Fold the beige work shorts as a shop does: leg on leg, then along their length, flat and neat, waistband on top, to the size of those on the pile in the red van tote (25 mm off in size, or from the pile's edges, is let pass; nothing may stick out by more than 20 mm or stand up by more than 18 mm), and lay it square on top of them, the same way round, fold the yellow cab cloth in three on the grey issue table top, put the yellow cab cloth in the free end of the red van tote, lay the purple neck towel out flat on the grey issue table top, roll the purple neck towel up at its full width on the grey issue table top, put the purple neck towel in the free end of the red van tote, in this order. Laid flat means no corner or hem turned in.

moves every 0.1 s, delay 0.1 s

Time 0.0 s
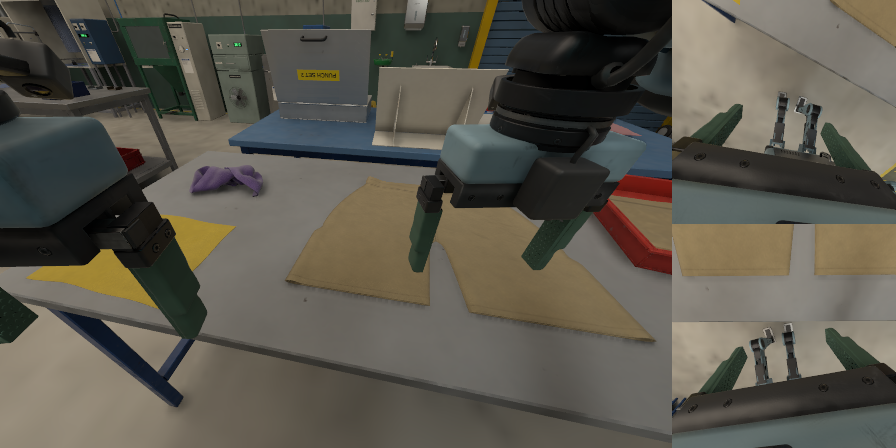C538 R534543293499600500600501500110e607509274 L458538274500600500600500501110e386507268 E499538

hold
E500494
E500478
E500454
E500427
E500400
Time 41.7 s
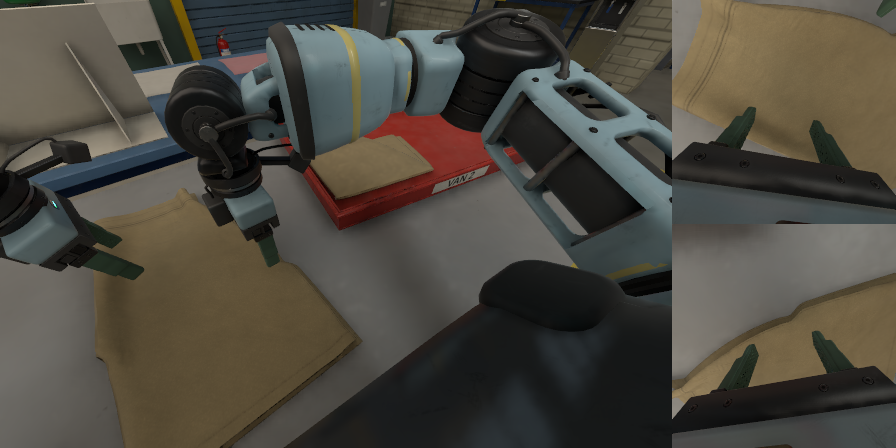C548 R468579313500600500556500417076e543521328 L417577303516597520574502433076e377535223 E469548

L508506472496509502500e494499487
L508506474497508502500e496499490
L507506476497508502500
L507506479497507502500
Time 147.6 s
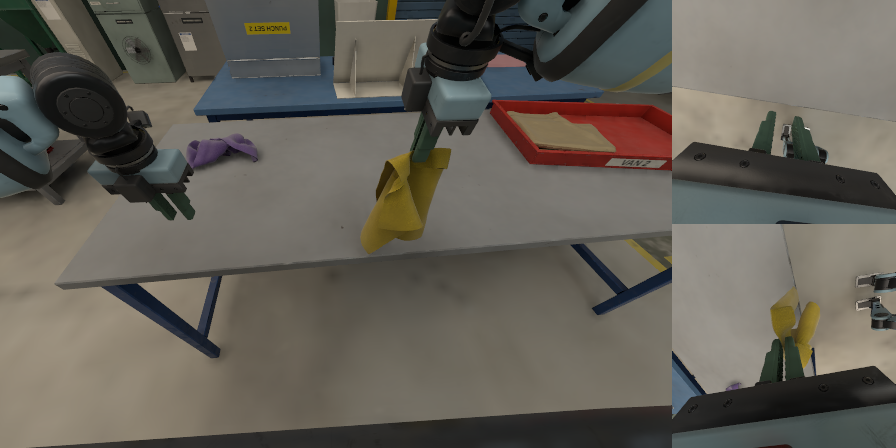C548 R532550333499598520503520402006e599517291 L427579329500599511600500503024e373534271 E497548

B499496502
hold
hold
hold
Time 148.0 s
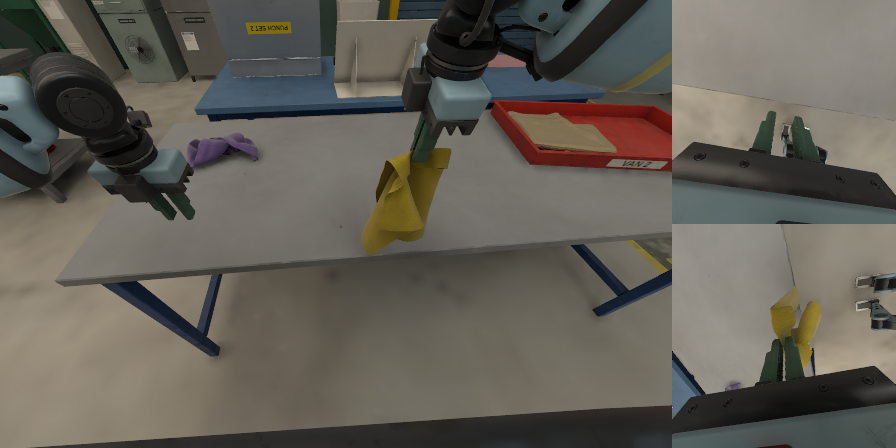C548 R532550333499598520503520402006e599517291 L427579329500599510600500503024e373534270 E497548

hold
hold
hold
hold
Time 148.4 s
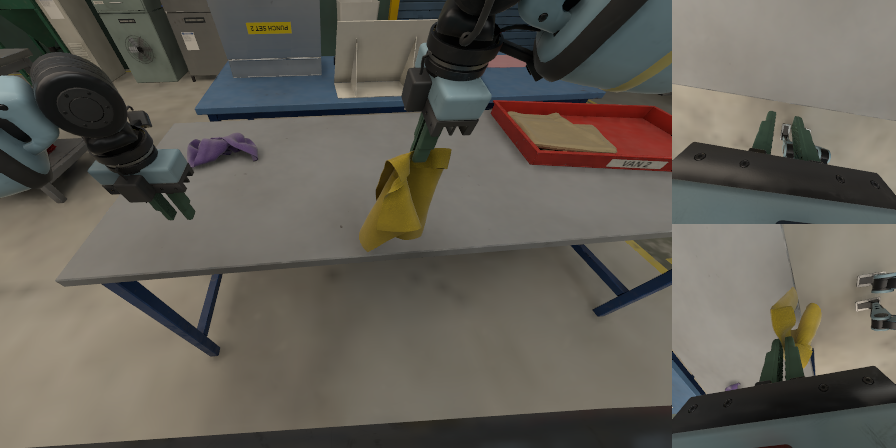C548 R532550333500598520503520402006e599517291 L427579329500599510600500503024e373534270 E497548

hold
hold
hold
R500500501500502500500
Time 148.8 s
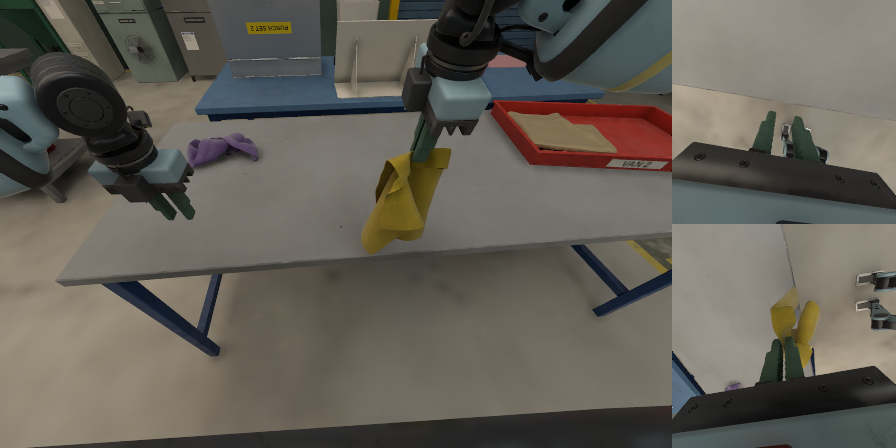C548 R532550333500598520503520402006e599517291 L427579330500599510600500503024e373534271 E497548

R501500501500505500500
R501501501499507501500
R501501501499508501500
R501501502499508501500
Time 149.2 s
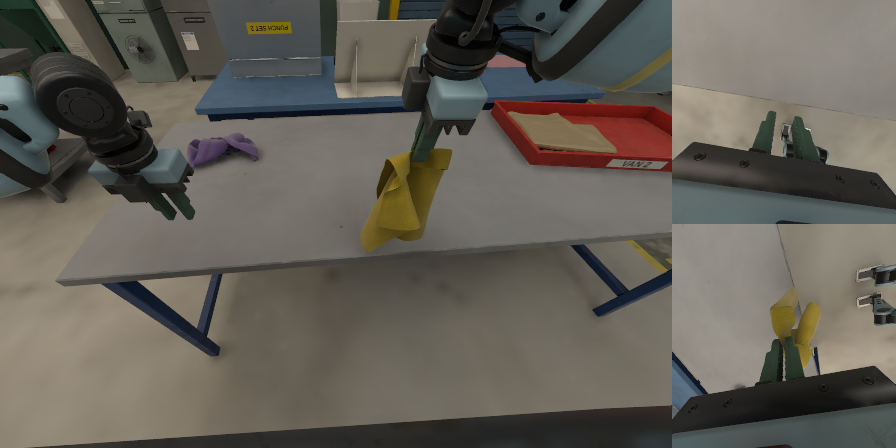C548 R532550334500598519495519402006e599517291 L427579330500599510600500503024e373534271 E497548

R502500502499509501500
R502500502499510501500
R502501502499511501500
R502501502499512501500
